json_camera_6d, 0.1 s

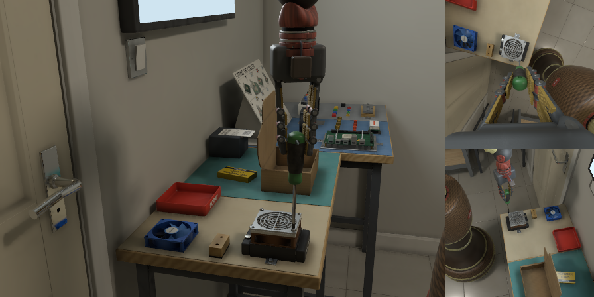R 136 -11 856, 3 95 30, 100 -3 1, 31. Camera 506, -3 -95 -30
{"arm": {"position": [0.136, -0.011, 0.856], "rotation": [-0.024, -0.304, 0.952, 0.999, -0.034, 0.014], "gripper": 0.031}}

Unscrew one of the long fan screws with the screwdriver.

{"arm": {"position": [0.136, -0.017, 0.854], "rotation": [0.002, -0.312, 0.950, 1.000, -0.024, -0.010], "gripper": 0.019}}
